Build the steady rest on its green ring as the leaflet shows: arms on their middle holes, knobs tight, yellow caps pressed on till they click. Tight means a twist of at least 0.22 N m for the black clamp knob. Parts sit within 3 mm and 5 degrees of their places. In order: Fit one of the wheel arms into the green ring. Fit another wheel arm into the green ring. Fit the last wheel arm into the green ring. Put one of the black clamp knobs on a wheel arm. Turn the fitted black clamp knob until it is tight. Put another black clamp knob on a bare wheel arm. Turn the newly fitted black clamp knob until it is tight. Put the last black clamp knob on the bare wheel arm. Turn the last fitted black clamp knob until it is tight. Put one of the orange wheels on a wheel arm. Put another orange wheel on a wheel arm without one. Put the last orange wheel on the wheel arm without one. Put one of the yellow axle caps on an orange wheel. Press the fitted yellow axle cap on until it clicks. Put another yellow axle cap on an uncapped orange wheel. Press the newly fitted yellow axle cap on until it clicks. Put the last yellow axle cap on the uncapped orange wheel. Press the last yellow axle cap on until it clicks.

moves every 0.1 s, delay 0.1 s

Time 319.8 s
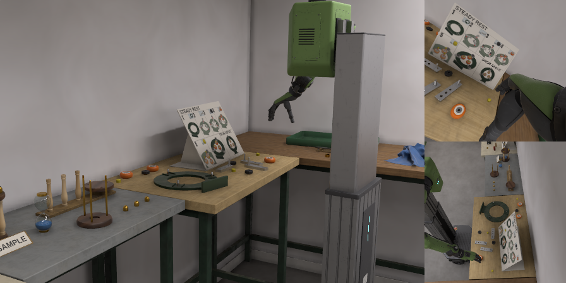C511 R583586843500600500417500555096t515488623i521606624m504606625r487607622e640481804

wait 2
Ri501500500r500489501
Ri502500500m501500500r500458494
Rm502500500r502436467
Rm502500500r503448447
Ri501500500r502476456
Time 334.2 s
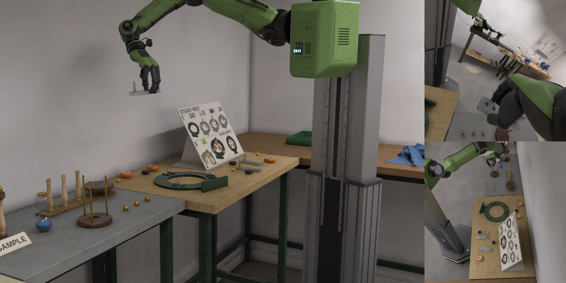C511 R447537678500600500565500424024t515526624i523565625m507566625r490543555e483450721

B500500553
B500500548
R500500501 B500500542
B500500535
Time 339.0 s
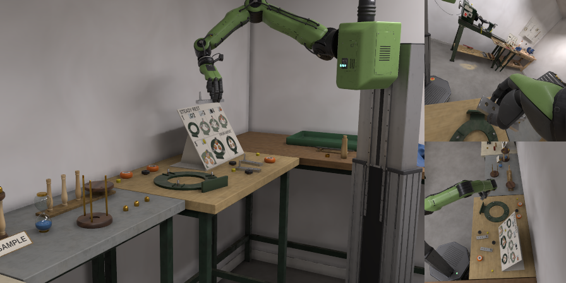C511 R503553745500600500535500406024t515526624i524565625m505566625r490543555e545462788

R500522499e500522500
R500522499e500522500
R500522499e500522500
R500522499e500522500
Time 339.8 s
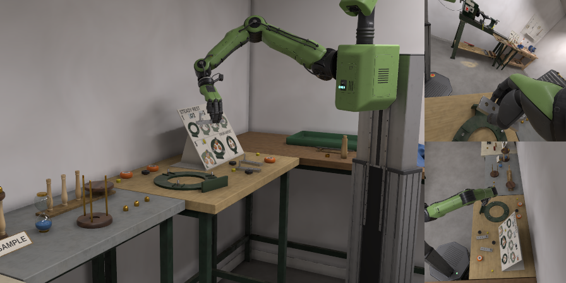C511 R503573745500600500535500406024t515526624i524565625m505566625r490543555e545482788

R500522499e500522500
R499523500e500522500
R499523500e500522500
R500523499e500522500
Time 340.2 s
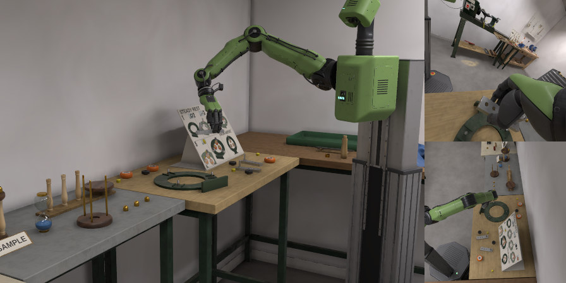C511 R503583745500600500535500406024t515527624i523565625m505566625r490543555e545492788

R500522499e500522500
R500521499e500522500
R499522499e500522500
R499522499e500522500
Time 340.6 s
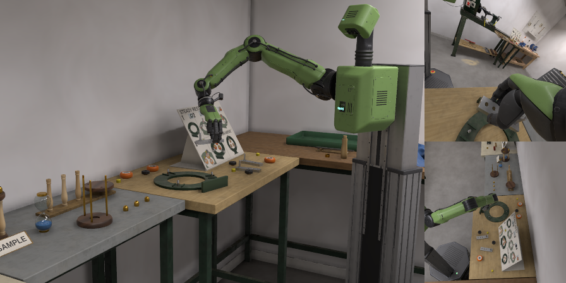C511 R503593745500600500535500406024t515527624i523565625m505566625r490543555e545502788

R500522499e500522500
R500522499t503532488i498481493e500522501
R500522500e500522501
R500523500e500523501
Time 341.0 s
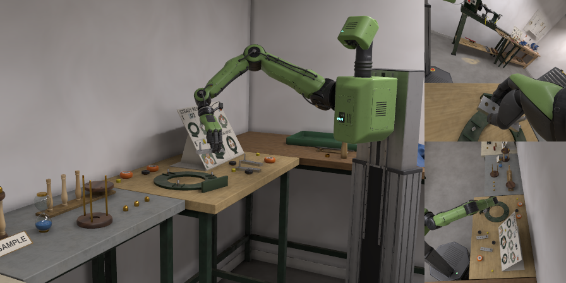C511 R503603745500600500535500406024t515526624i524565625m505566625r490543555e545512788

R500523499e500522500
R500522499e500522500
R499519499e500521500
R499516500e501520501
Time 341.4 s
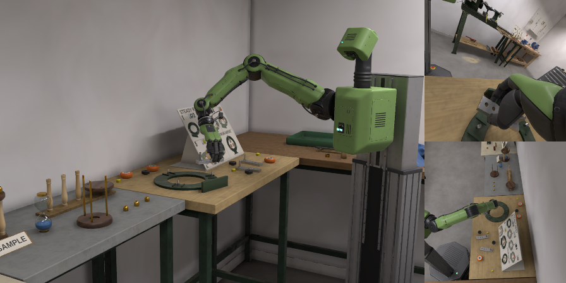C511 R503613745500600500535500406024t515526624i524564625m505566625r490543555e545522788

R500513500e501516501
R500509500e500510501
R500504499
hold
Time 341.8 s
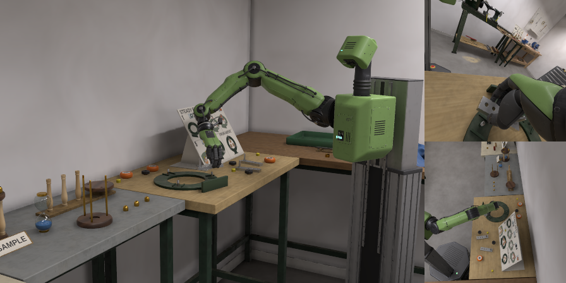C511 R503618745500600500535500406024t515526624i524564625m505566625r490543555e545529788

hold
R501501500
hold
hold
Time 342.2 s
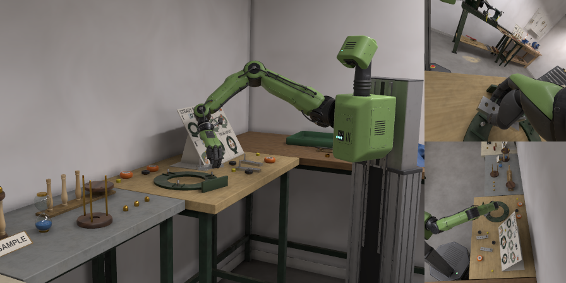C511 R503618745500600500535500406024t515526624i524564625m505566625r490543555e545529788

R499502504500498501500
R497504508500495501500
R496507511501493501500
R495509511501493501500
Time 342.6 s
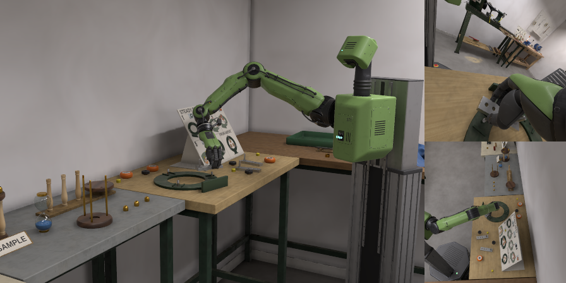C511 R502619747499600500540500408024t515526624i524564625m505566625r490543555e545530788

R497508508501497501500
R499506503500502500500
R500503501
R500501500
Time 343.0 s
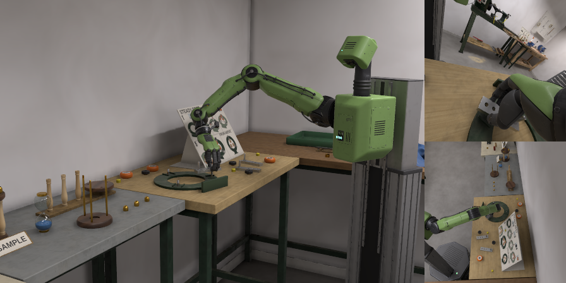C511 R501623750499600501542501409024t515526624i524564625m505566625r490543555e543533788

hold
Rt503533487m500484493
R500500499
R500502499500503500500
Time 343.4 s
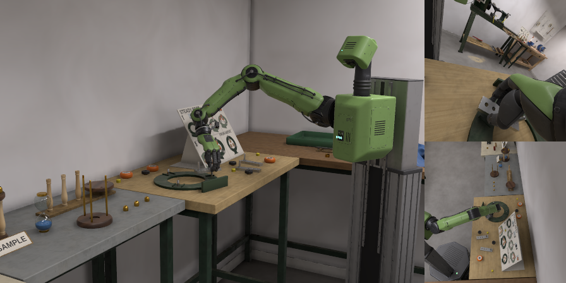C511 R501623750499600501542501409024t515526624i524564625m506566625r490543555e543533788

R500504499500505500500
R500505499500506500500
R500505499500506500500
R500508500500506500500
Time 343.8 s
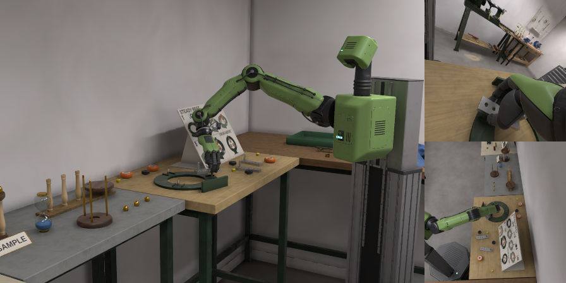C511 R501624750499600501535501406024t515526624i524564625m506566625r490543555e544533789

R500510500500506500500
R499500500500499500500i496482493m500485494
hold
hold
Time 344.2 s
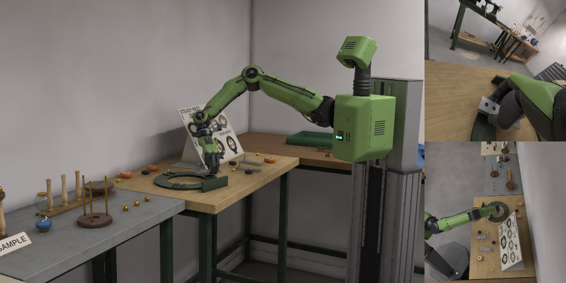C511 R500625750499600501533501405024t513526624i523564625m507566625r490543555e544534790

Rt506534487
hold
R499500500
hold
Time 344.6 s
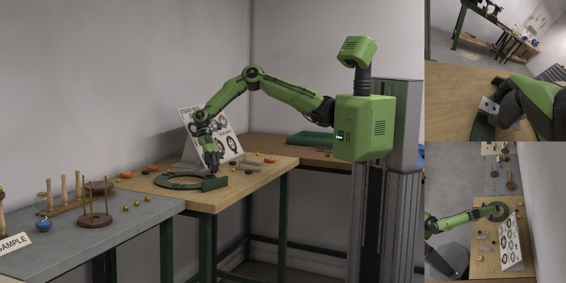C511 R501625750499600501533501406024t514526624i522564625m508565625r490543555e544533790

R501497500500498500500
R501495500500495500500
hold
R500499498
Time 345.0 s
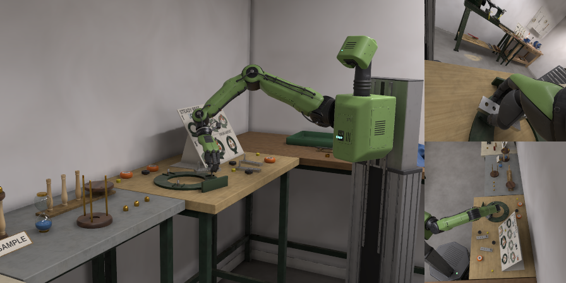C511 R501623750499600501537501407024t514526624i522564625m508565624r490543555e544533789

R500499498500501500500
R500499499
Rt507534487
hold
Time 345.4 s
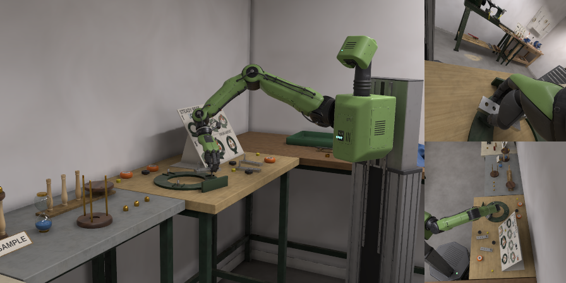C511 R501623749499600501536502407024t514526624i522564625m508565625r490543555e544533789

hold
R500502500500502500500
R501504500500504500500t503535486m498487494
R501505500500505500500
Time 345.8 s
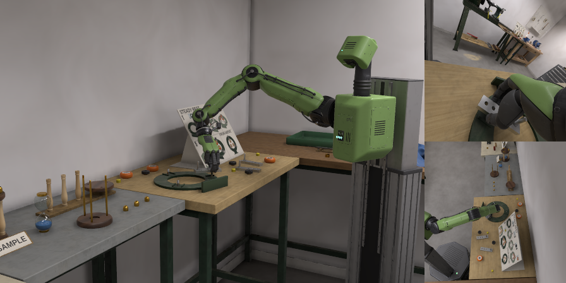C511 R501624749499600501534502406024t517525624i522564625m507564624r490543555e544533789

R500506500500505501500
R500507500500506501500
R499500500500499500500t502534487i499482493m500488496
hold
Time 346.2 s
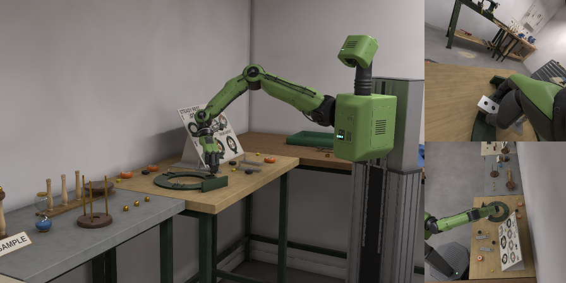C511 R501625749498600501527502404024t517525624i522564625m506563623r490543555e544533791

Rt501535486
hold
hold
hold
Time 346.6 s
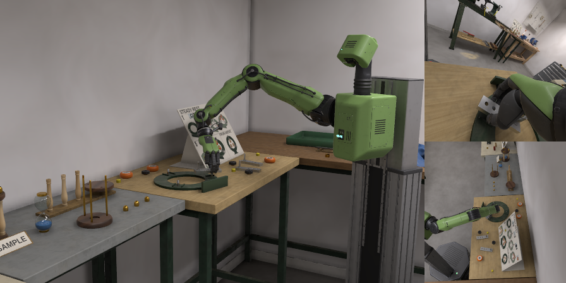C511 R501624749498600501531502405024t515526624i523564625m507565625r490543555e544533790

R500498500500498500500
R500496500500496500500
R501497502500494500500
R501498503500494500500
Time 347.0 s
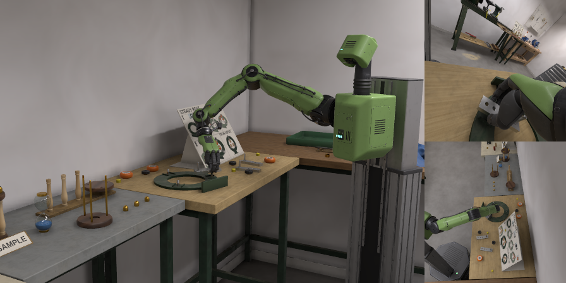C511 R501624750499600501534501406024t514526624i523564625m507565625r490543555e544532790

hold
R500499500500499500500
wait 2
R500501500500501500500
R500503500500504500500t505534487m499485494
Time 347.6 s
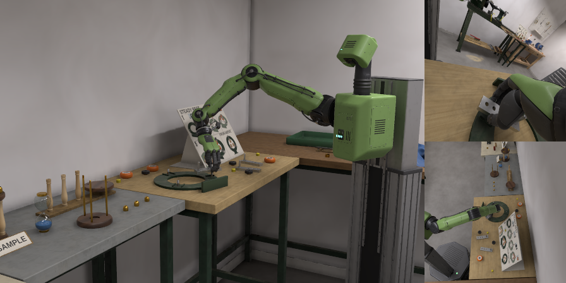C511 R501623750499600501539501408024t514526624i523564625m507565625r490543555e543532789

R500505500500505500500
R500505500500506501500
R500507500500506500500
R500509500500506500500
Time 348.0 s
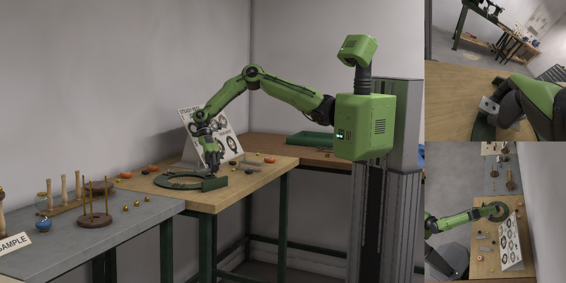C511 R501624750498600501532501405024t514526624i523564625m507565625r490543555e544533790

R499500500500500500500
R499498500500498500500
hold
hold
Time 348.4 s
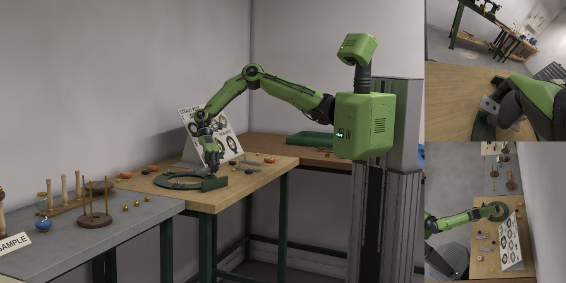C511 R501625750498600501530501405024t514526624i523564625m507565625r490543555e544532791

hold
hold
R500497500500497500500
R501495500500494500500
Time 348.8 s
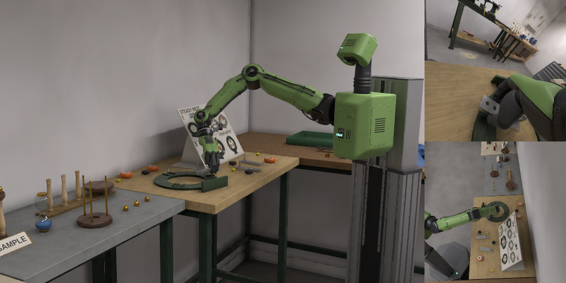C511 R501625750498600501530501405024t514526624i523564625m507565625r490543555e544532791

R501496499
R501498498
R501499498
hold
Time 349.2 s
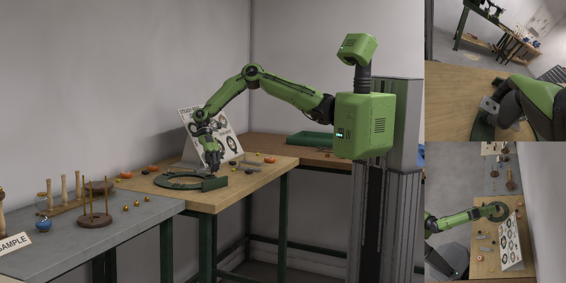C511 R501624750498600501535501406024t514526624i523564625m507565625r490543555e544532790

hold
hold
R500501500500501500500t506534486i498483494m498485492
R500503500500504500500
R500505499500505500500
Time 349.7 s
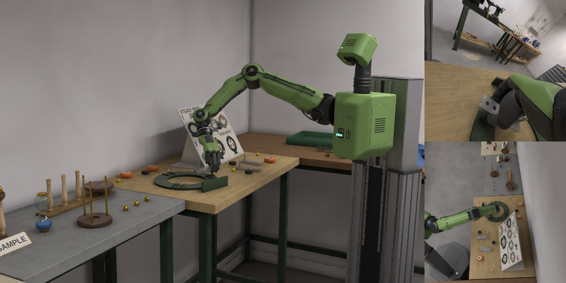C511 R501624750498600501534501406024t515526624i523564625m506565625r490543555e544532790

R500505499500506500500
R500505500500506500500t503534487m500487494
R500507500499505500500
R499500500500500500500
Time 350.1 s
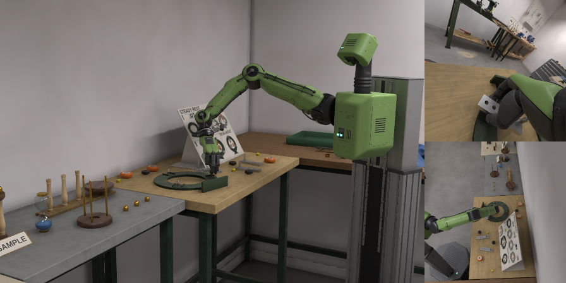C511 R501625750498600501525501403024t517525624i523564625m506564624r490543555e544532791

hold
R500501500500500500500t501535487
hold
R502500500500500500500
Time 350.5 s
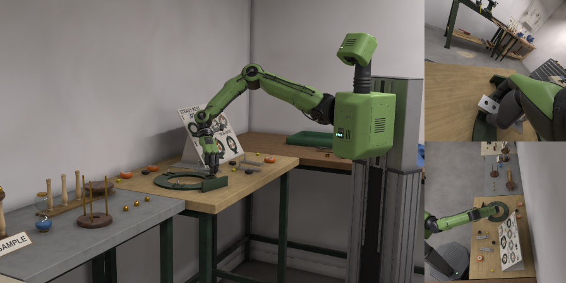C511 R501625750498600501525501403024t516525624i523564625m506564624r490543555e544532792

hold
hold
R500502500500501500500
R500504501
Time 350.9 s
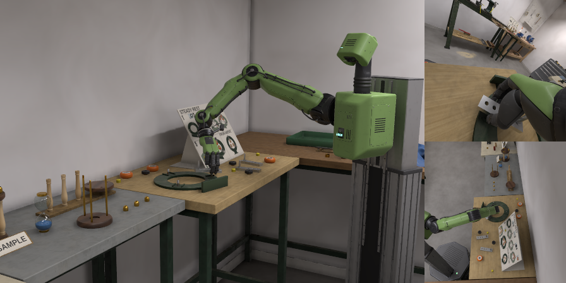C511 R501625750499600501526501403024t515525624i523564625m506564624r490543555e544532792

R501506501500503500500
R500508500500504500500
R500510501500505500500
R500511501500506500500
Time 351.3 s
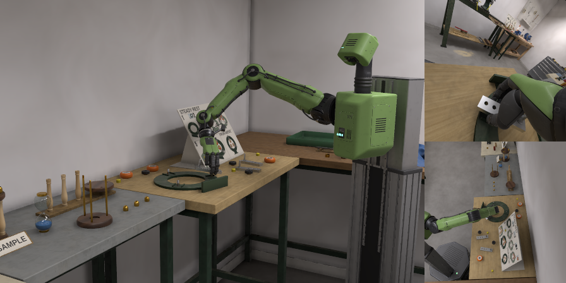C511 R501626749498600501521501402024t515525624i523564625m506564624r490543555e545533792

R501510500500506499500t504534486m500492497
R500499499500499500500t503522489i499493498m500493498
R501497498t503520491
R501498497i499493498
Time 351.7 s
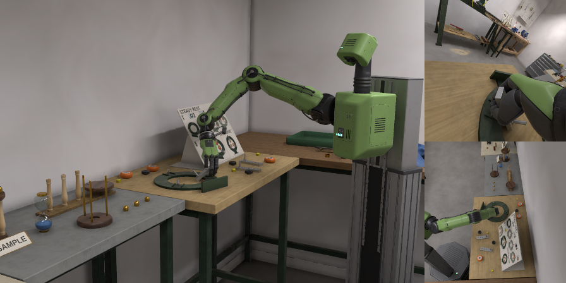C511 R501629751498600501518501402000t516543620i522551621m505554621r490543555e545534794

Rt502522489i499493498m500492497
hold
Rt500523489i499491497m500491497
R500499499
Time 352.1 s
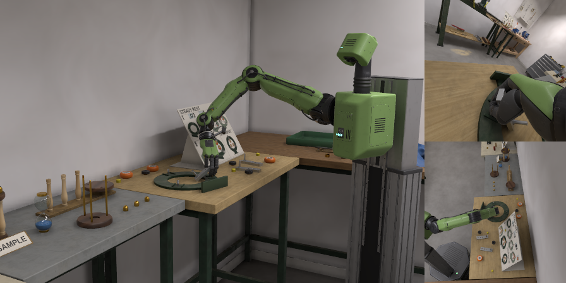C511 R501628750498600501518501402000t518542621i522551622m506553621r490543555e545534794

Rt500525488i498490496m499491496
Rt500525487i497490496m499490495
Ri497489496
Rt500526486i498488495m500494497
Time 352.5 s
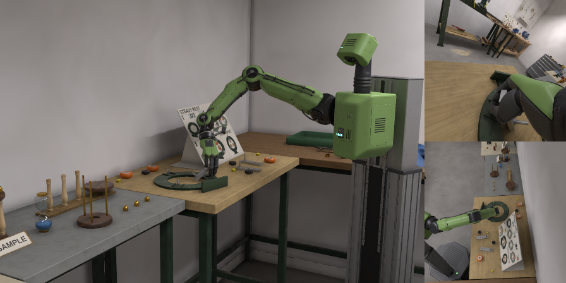C511 R501628751498600501518501402000t518544621i521551623m505549620r490543555e545534794

Rt501525487m501494498
Rt500521489i499490495m501495498
R500500497t500509496i500497499m500498499
Rt500498499i500502500m499500499
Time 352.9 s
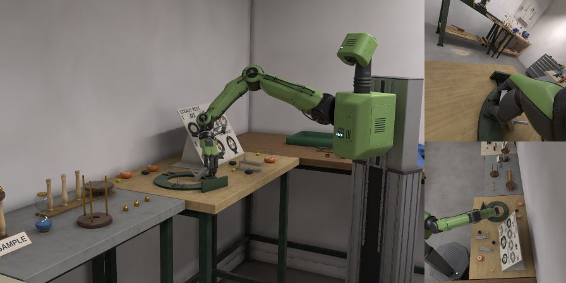C511 R500628751498600501518501402000t517543622i522551624m506548622r490543555e545534794

Rt500497499i500504501m499502500
Rt499496499i501507501m500504500
Rt499495499i500507501m499506500
Rt498487501i500514501m500516503r500498504
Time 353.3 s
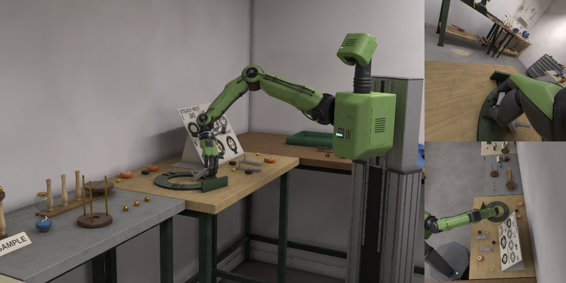C511 R501629750498600501518501402000t517538621i523555624m505550621r490543555e545534793

Rt498477502i500519501m500521503r500497506
Rt498481503m502525503r500498508
R500500500t499489502i501513501m501519502
Rt500498501m502509501r500500504
